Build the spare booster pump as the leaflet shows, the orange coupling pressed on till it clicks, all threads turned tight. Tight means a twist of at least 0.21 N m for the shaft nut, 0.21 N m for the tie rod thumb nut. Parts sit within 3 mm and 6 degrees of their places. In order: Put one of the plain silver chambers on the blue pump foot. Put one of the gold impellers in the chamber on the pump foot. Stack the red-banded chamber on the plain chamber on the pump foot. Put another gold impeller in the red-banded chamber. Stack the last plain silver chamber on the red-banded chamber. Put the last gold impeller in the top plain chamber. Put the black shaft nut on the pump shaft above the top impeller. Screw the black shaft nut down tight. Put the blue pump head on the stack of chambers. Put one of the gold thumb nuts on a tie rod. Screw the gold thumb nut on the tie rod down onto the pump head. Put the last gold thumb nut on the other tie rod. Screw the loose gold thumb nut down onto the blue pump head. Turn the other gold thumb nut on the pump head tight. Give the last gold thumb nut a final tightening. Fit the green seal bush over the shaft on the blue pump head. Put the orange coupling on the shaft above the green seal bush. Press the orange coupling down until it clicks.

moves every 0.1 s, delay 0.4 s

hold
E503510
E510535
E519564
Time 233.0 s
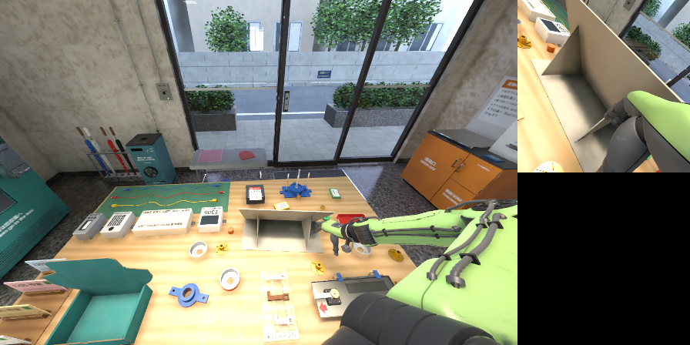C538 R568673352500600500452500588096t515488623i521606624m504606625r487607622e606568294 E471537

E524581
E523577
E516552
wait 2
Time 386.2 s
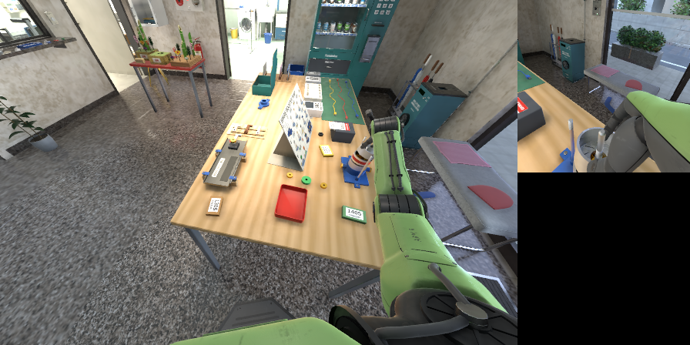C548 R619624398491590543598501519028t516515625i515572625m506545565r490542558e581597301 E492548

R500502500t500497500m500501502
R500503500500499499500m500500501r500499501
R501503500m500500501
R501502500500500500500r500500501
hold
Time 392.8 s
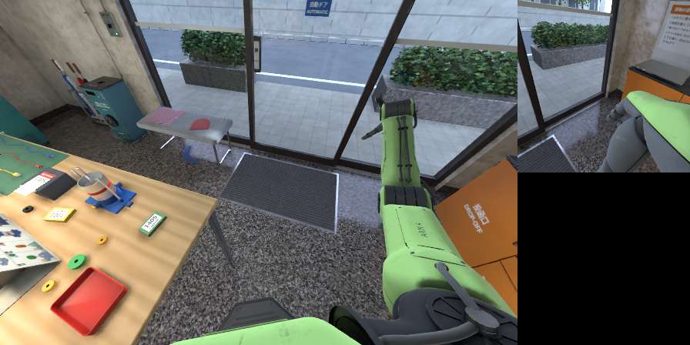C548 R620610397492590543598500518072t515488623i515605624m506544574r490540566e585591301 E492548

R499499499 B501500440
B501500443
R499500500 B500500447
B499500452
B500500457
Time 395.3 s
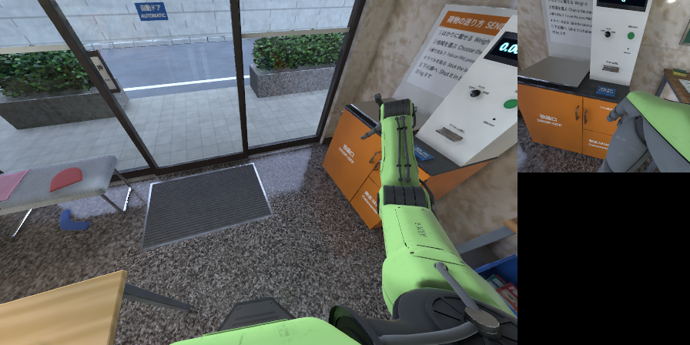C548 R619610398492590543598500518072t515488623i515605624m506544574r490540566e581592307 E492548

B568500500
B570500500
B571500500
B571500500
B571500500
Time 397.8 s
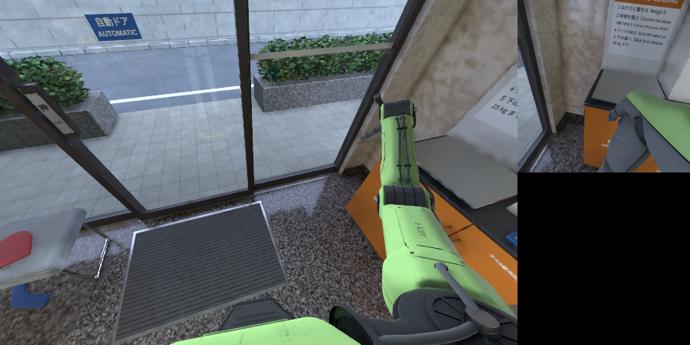C548 R619610398492590543598500518072t515488623i515605624m506544574r490540566e580592306 E492548

B529502569
B531502571
B531502573
B530502571
B528502566
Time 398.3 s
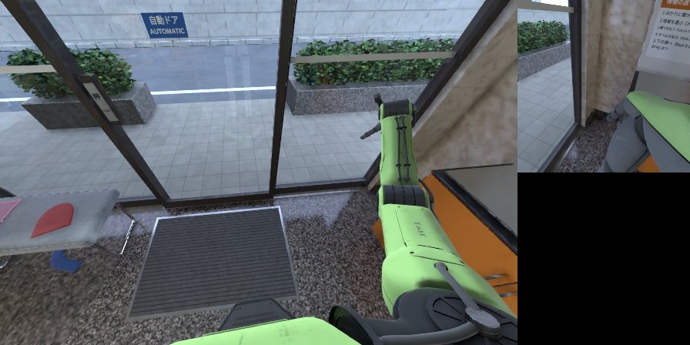C549 R619610398491590543598501519072t515488623i515605624m506544574r490540566e579592308 E492548

B525502558
B520501549
B516501537
R501499498 B511501526
B505501513
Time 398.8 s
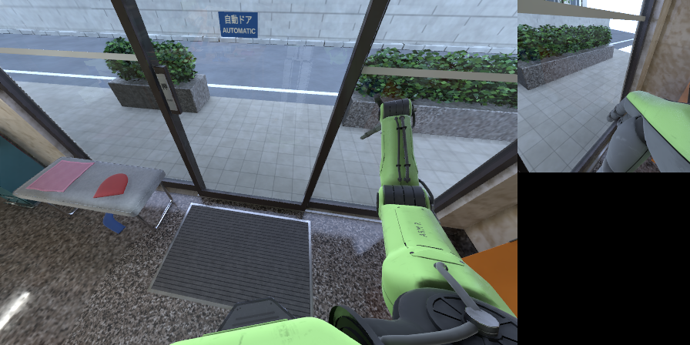C549 R619610398491590543598500519072t515488623i515605624m506544574r490540566e580592306 E492548

R502499498
B500501502
B501501505
B502501507
B503501508
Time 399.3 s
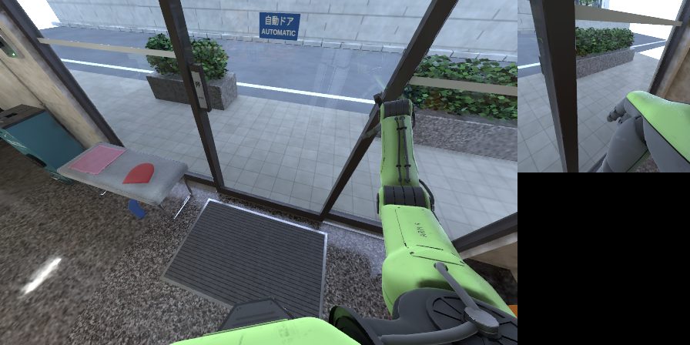C549 R619610398492590543598500518072t515488623i515605624m506544574r490540566e582592303 E492548

B504501509
B504501510
B505501510
B505501512
B506501513
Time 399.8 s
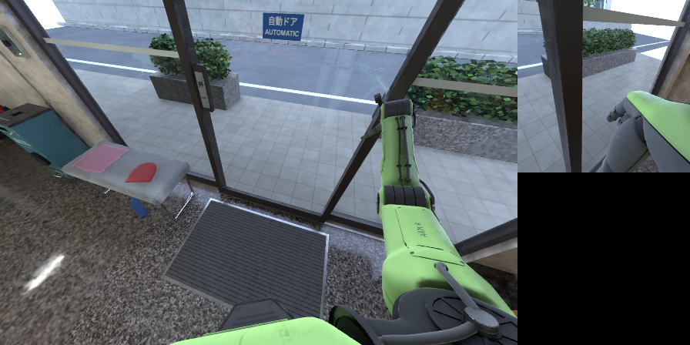C549 R619610398492590543598500518072t515488623i515605624m506544574r490540566e582592304 E492548

B506501514
B507501514
B507501515
B507501515
B507501516
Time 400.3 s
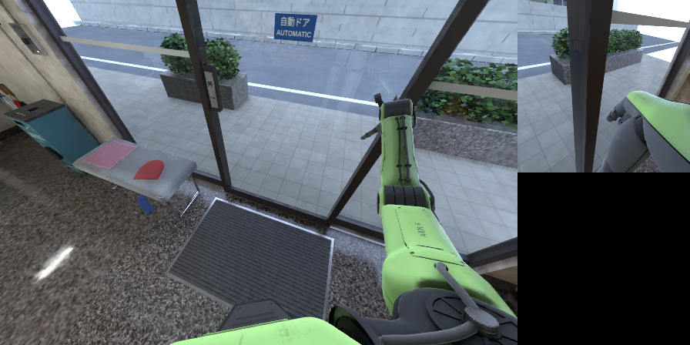C548 R619610398492590543598500518072t515488623i515605624m506544574r490540566e581592304 E492548

B507501517
B507501517
B507501516
B507501516
B507501516
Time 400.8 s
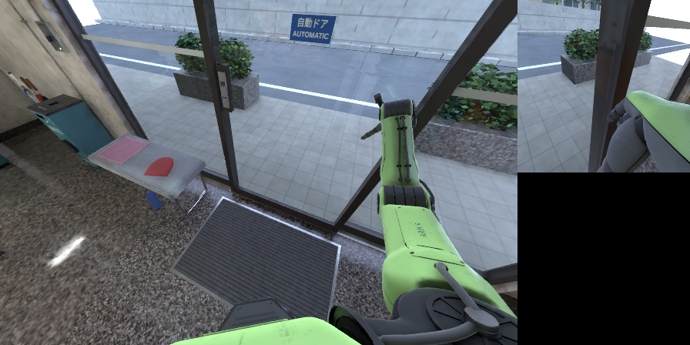C548 R619610398492590543598500518072t515488623i515605624m506544574r490540566e581592305 E492548

B506501516
B506501515
B506501514
B505501513
B504501511
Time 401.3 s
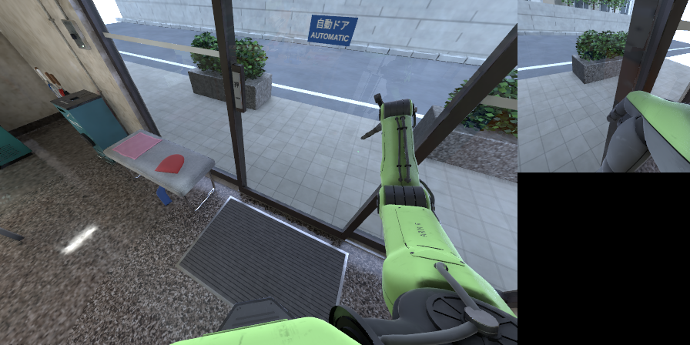C548 R619610398492590543598500518072t515488623i515605624m506544574r490540566e581592304 E492548

B504501511
B504501510
B503501508
B503501506
B502501505
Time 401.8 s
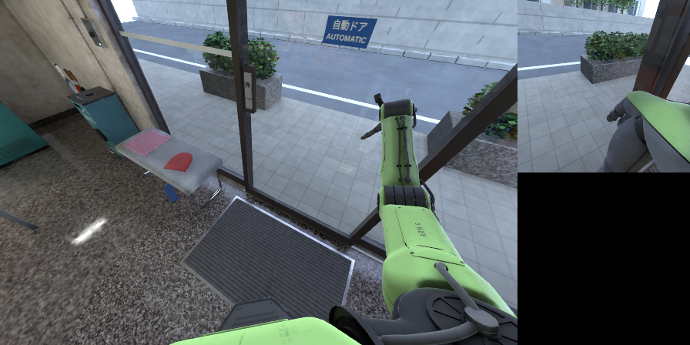C548 R619610398492590543598500518072t515488623i515605624m506544574r490540566e581592304 E492548

B501501504
hold
hold
B501501503
B502501505
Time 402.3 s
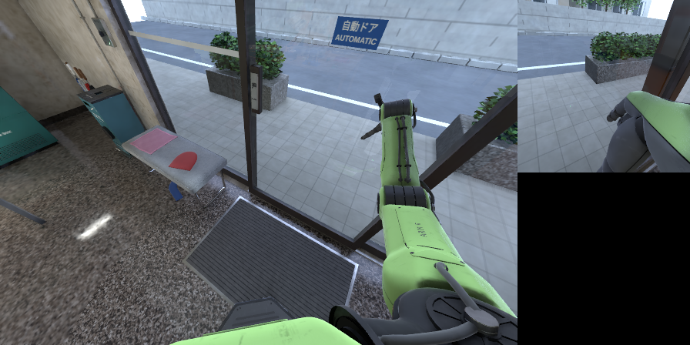C549 R619610398492590543598500518072t515488623i515605624m506544574r490540566e582592303 E492548

B502501506
B502501505
B503501506
B504501507
B504501507
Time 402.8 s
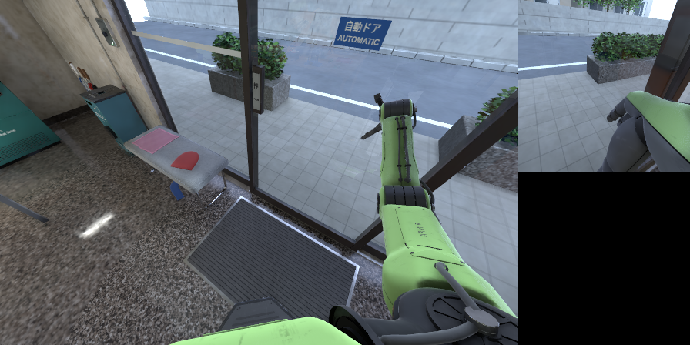C548 R619610398492590543598500518072t515488623i515605624m506544574r490540566e582592304 E492548

B503501506
R500500500 B503501506
B503501507
B502501505
B501501504
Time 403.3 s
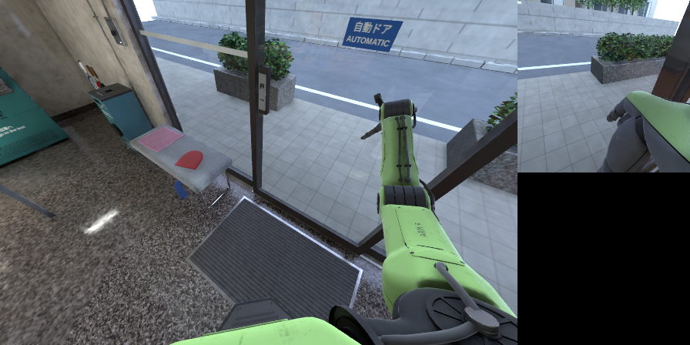C549 R619610398492590543598500518072t515488623i515605624m506544574r490540566e582592304 E492548

hold
Ri501501500
hold
hold
B500500500
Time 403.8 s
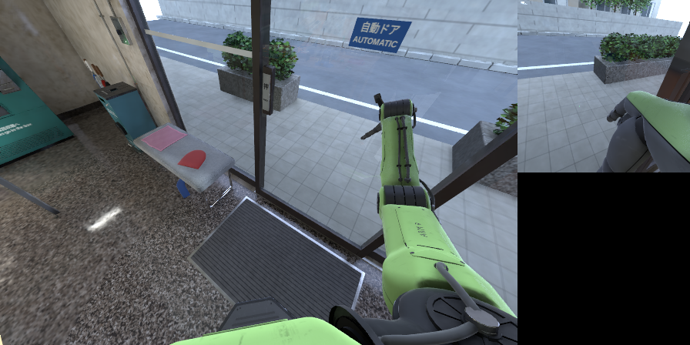C548 R619610398492590543598500518072t515488623i515605624m506544574r490540566e582592304 E492548

hold
hold
hold
hold
hold
hold
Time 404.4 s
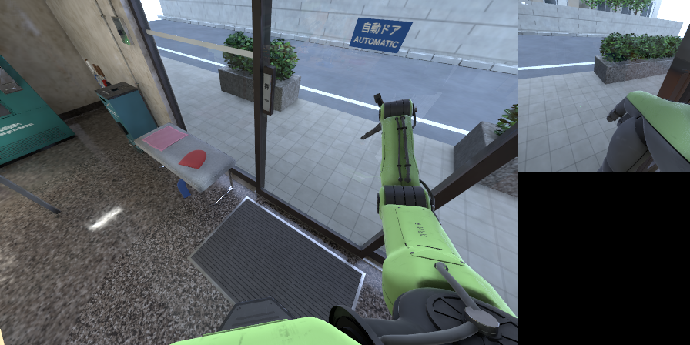C548 R619610398492590543598500518071t515488623i515604624m506544574r490540566e582592304 E492548

hold
hold
Ri500502499
hold
hold
Ri500502499
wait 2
R489499494500501500500t500506502i499494501
R477497488t500512501i499488500
R465496482i500491500
R457495478500498500500t500511500i500495499
R453495477500496500500t500511500i500492499
R453494476499495500500t500513500i500490500
R452494476499493500500t500512500i500490500
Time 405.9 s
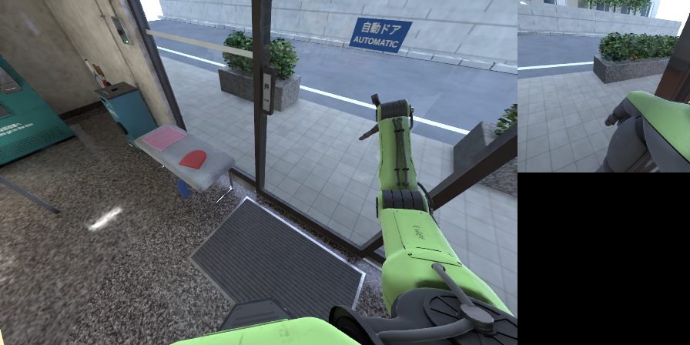C548 R613609394492590543598500518056t515496625i515592627m506544574r490540566e581598300 E492548

R451495476500492501500t500509500i500495500
R451495476500490501500t500503500i500496500
R451494477499488500500t500502500
R452494477499487500500i500496500
R452495477499486500500t501508499i501489498m500500498r500500498
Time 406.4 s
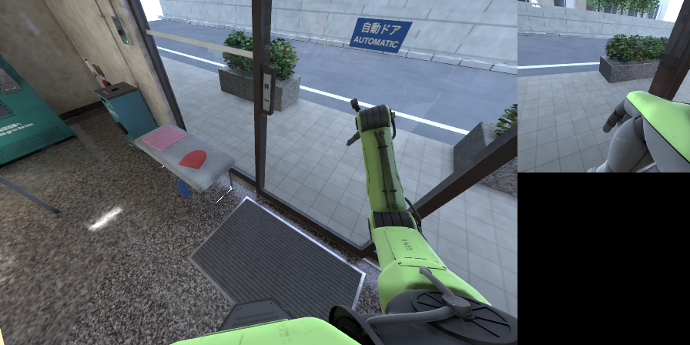C548 R588606381489590543596499526033t515513624i515580626m506544574r490540566e578609293 E492548

R453495477501484499500t500501500i500500499m500500501r500499500
R454495478503483499500i500503500m500500501r500500501
R455496478503482499500m500500501r500500501
R456495479504482499500
R456495479504481499500
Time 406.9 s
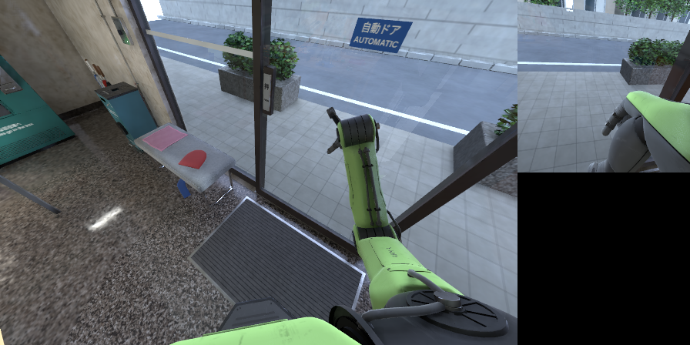C548 R562603367479590539588499548022t515520624i515571625m506543573r490540565e568617290 E492548

R456496479504481499500
R458496479504482500500
R460495480504484501500
R468497484503487501500
R477498489502491500500
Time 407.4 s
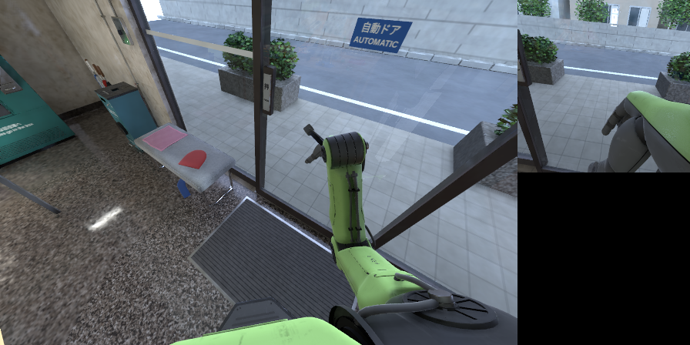C548 R538601355469588537566492574027t515517624i515576625m506543574r490540566e553626286 E492548

R488499495501495500500
R496500499
R499500500
hold
hold
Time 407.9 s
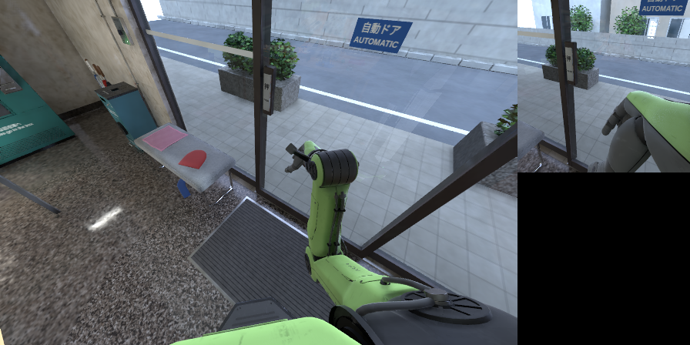C548 R522599346460585534547488587027t515517624i515576625m506543574r490540566e540629282 E492548

hold
B500500503
B500500510
B500500522
B500500534
B500500544
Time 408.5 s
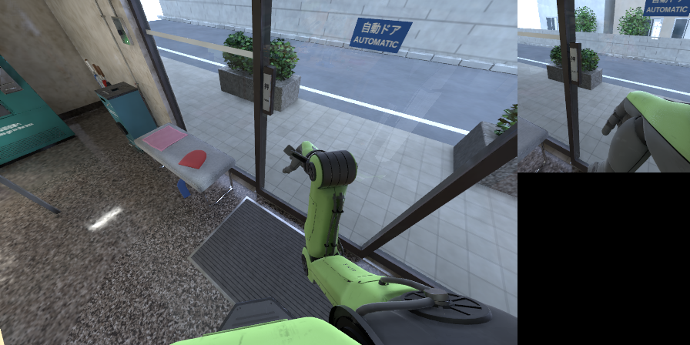C548 R521599346460585533546488588027t515517624i515576625m506543574r490540566e539629282 E492548

R498500500 B500500552
R499500500500500500500 B500500560
R499500500 B500500567
B500500572
B499500575
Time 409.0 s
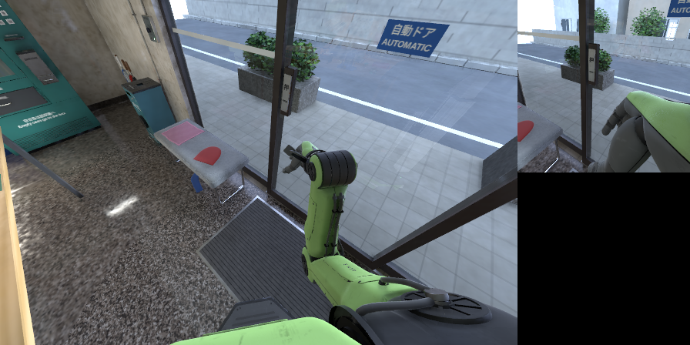C548 R521599346460585533546488588027t515517624i515576625m506543574r490540566e539629282 E492548

B499500577
B499500578
B500500576
B500500573
B500500567
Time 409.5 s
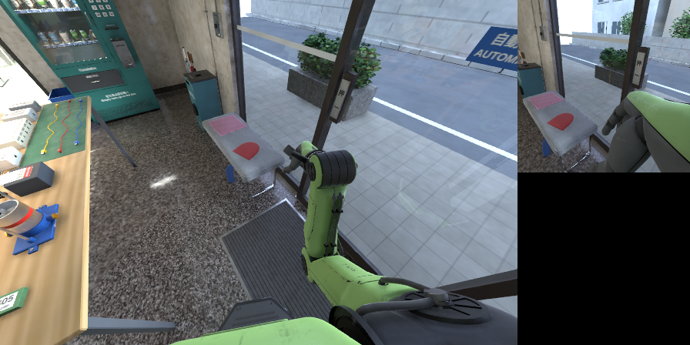C548 R521599346459585533546488588027t515517624i515576625m506543574r490540566e539629282 E492548

B499500560
R500499499500500500500 B499500553
B499500544
R500500500 B500500533
B500500522
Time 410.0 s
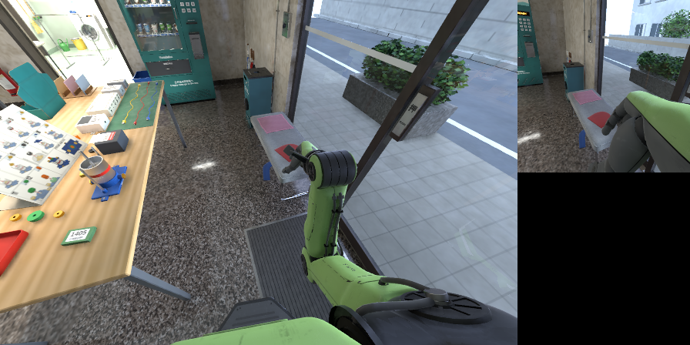C549 R521599346460585533546488588027t515517624i515576625m506543574r490540566e539629282 E492548

B500500511
R501500499 B501500503
B506500500
B512500499
B518500498
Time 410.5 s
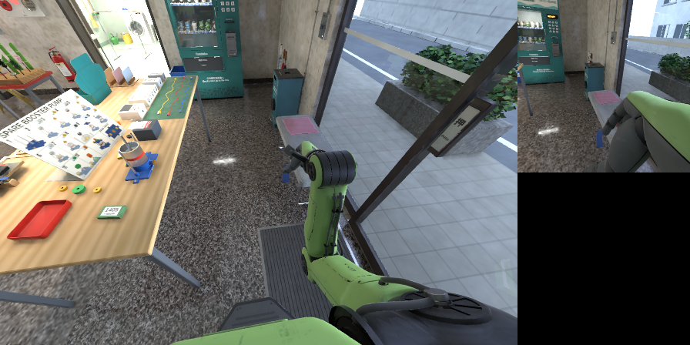C549 R521599346460585533546488588027t515517624i515576625m506543574r490540566e539629282 E492548

B524500498
B531500497
R500500501 B536500497
B541500497
B545500498
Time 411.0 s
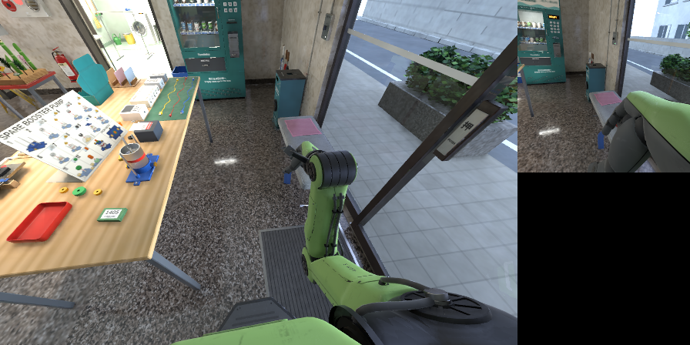C548 R521599346460585533546488588027t515517624i515576625m506543574r490540566e539629282 E492548

B550500498
B555500498
B559500498
B562500499
B565500499
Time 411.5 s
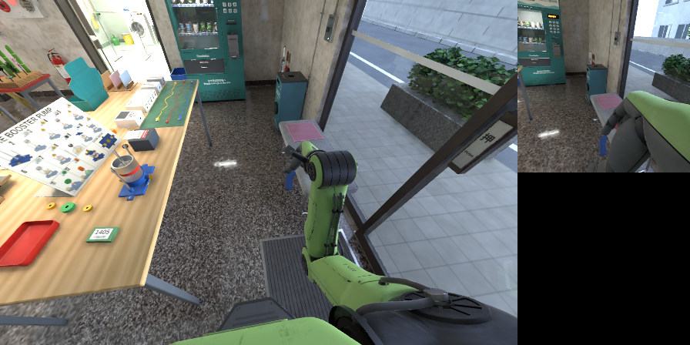C548 R521599346460585533546488588027t515517624i515576625m506543574r490540566e539629282 E492548

B567500499
B569500499
B571499499
B572499499
B572500500
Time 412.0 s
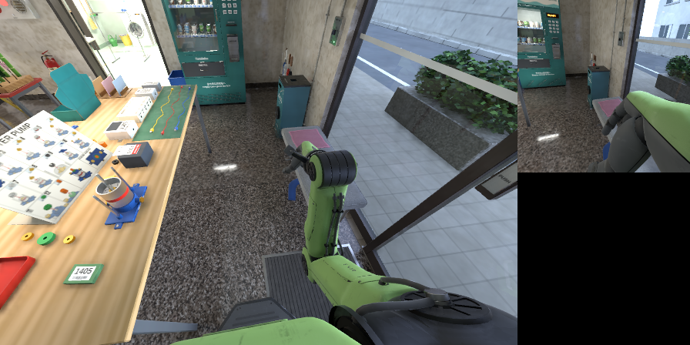C548 R521599346460585533546488588027t515517624i515576625m506543574r490540566e539629282 E492548

B573500501
B572500500
B571500500
B570500500
R500500499500500500500 B568500499
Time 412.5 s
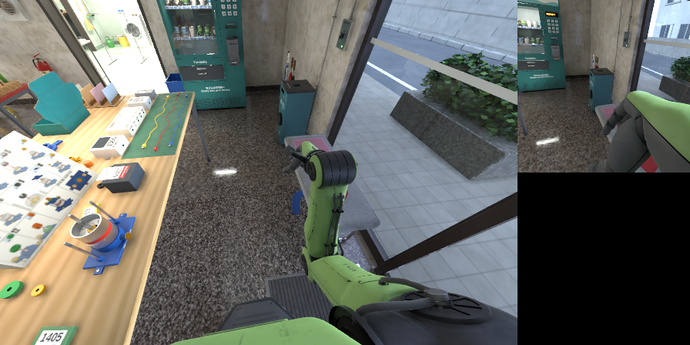C548 R521599346460585533546488588027t515517624i515576625m506543574r490540566e539629282 E492548

R500500500 B565500499
B562500500
B559500500
B555500500
B550500500
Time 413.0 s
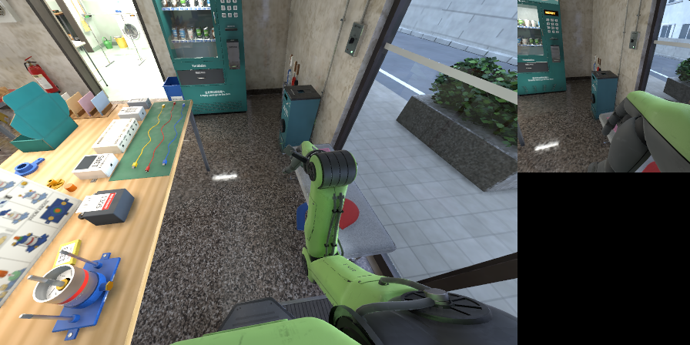C549 R521599346460585533546488588027t515517624i515576625m506543574r490540566e539629282 E492548

B545500500
B541500500
B536500499
B530500499
B524500500
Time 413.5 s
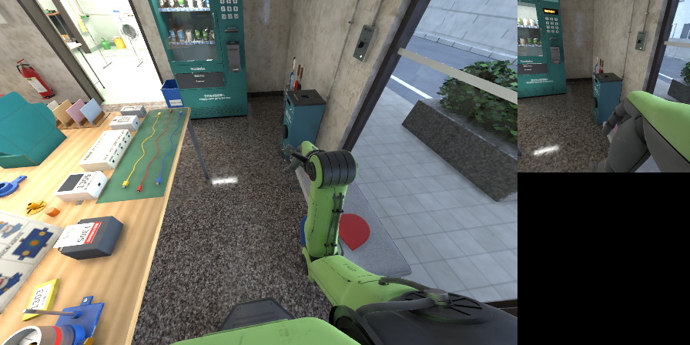C549 R521599346460585533546488588027t515517624i515576625m506543574r490540566e539629282 E492548

B519500500
B513500500
B507500501
B503500501
B505500501
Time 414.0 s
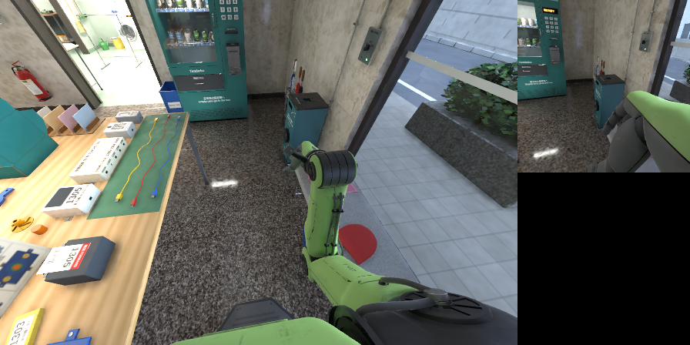C549 R521599346460585533546488588027t515517624i515576625m506543574r490540566e539629282 E492548

B511500501
B518500501
B524500500
B530500500
B536500499
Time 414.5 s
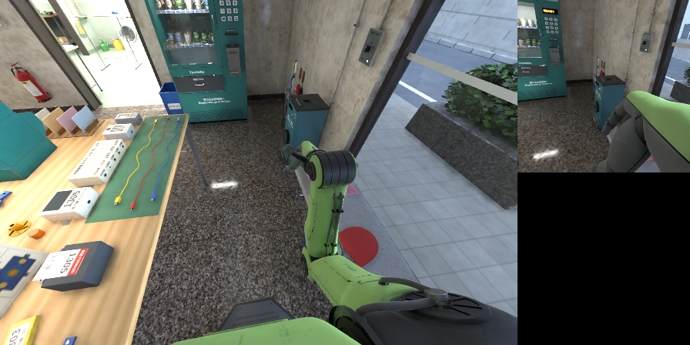C548 R521599346460585533546488588027t515517624i515576625m506543574r490540566e539629283 E492548

B541500499
B545499499
B550500500
B555500502
B559500501
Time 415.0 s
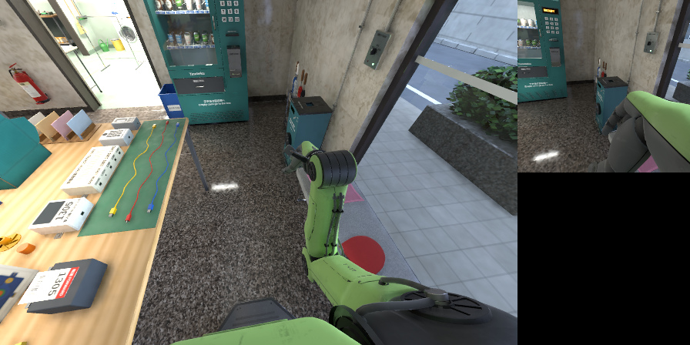C548 R521599346460585533546488588027t515517624i515576625m506543574r490540566e539629283 E492548

B562500499
B564500500
B567500500
B570500500
B571500500
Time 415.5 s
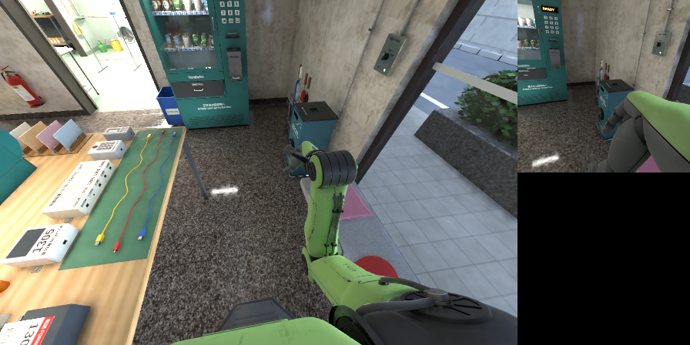C548 R521599346460585533546488588027t515517624i515576625m506543574r490540566e539629282 E492548

B572500500
B573500500
B572500501
B571500501
B571500500
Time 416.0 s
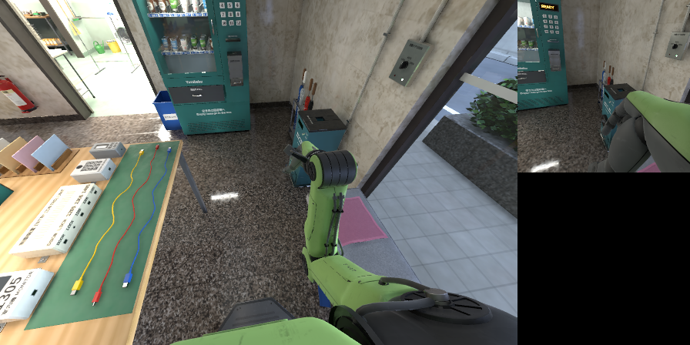C548 R521599346460585533546488588027t515517624i515576625m506543574r490540566e539629282 E492548

B570500500
B568500500
B564500500
B561500500
B558500500
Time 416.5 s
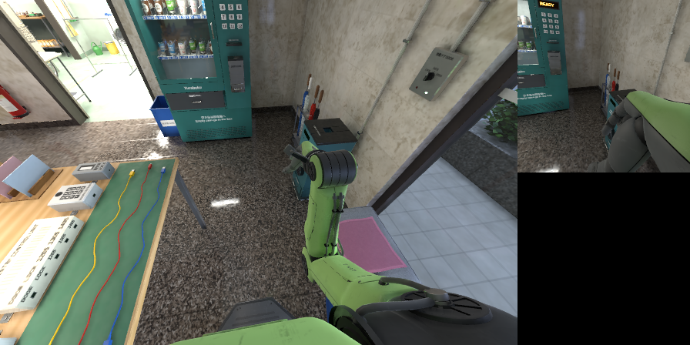C548 R521599346460585533546488588027t515517624i515576625m506543574r490540566e539629282 E492548

B555500500
B550500500
B545500500
B540500500
B535500500
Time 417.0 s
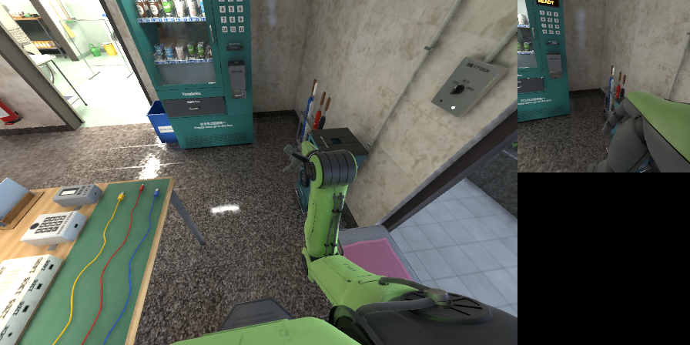C549 R521599346460585533546488588027t515517624i515576625m506543574r490540566e539629282 E492548

B529500500
B524500500
B518500500
B512500500
hold
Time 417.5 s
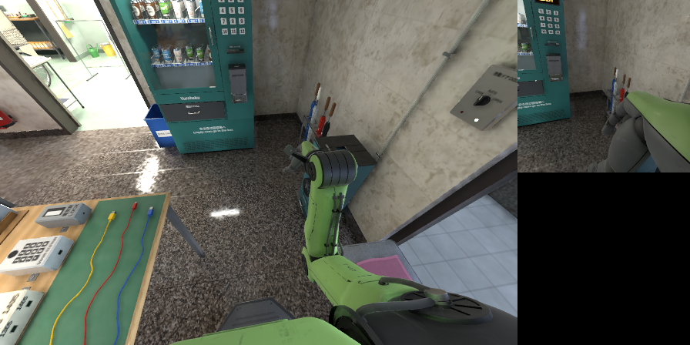C549 R521599346460585533546488588027t515517624i515576625m506543574r490540566e539629282 E492548

hold
hold
hold
hold
hold
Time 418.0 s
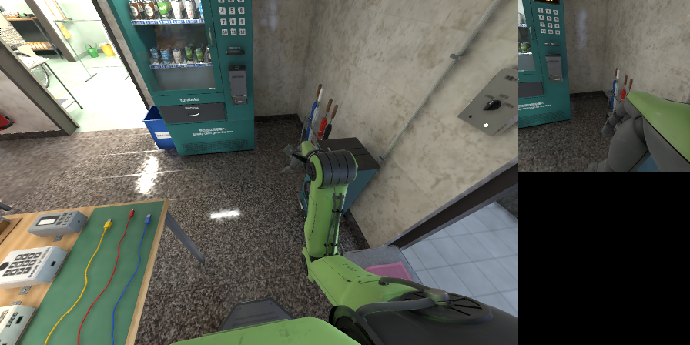C549 R521599346460585533546488588027t515517624i515576625m506543574r490540566e539629282 E492548

B500500502
B500500506
B500500511
B500500517
B500500523
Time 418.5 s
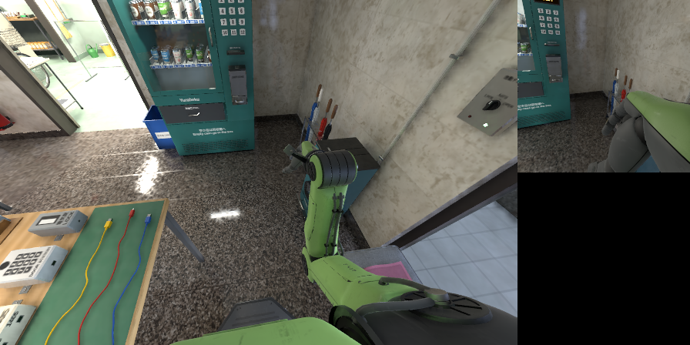C548 R521599346460585533546488588027t515517624i515576625m506543574r490540566e539629282 E492548

R499500500 B500500528
B500500532
B500500537
B500500542
B500500547
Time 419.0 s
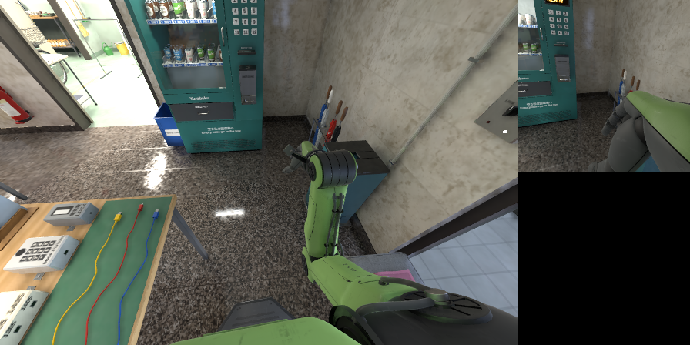C548 R521599346460585533546488588027t515517624i515576625m506543574r490540566e539629282 E492548

B500500551
B500500555
R499500500 B500500559
B500500563
B500500566
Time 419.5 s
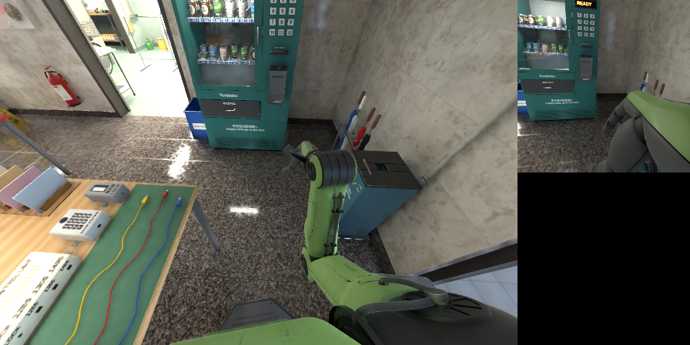C548 R521599346460585533546488588027t515517624i515576625m506543574r490540566e539629282 E492548

B500500570
B500500573
B500500575
B500500578
B500500580
